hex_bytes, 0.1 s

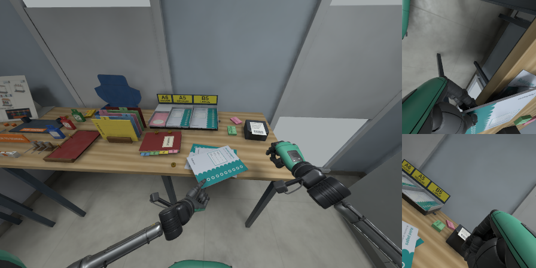R 271 408 358, -7 78 62, -9 -63 77, 0, tips 21 44 80, 18 48 124, 6 44 75, -10 40 66, -22 39 60. L 10 526 299, 54 -3 84, -2 -100 -3, 0, tips 15 -40 124, 25 -53 126, 7 -54 124, -9 -40 59, -21 -40 54. Base. Head 3 38. Camera 1404, 0 65 76, 100 0 0

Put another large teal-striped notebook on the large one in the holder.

800800800800800800FFF8008008008008008008008008008008008008008008008118697F678881C7FEFE88008008008008008008077ED80D8008008007FC7F57F0800800800800800
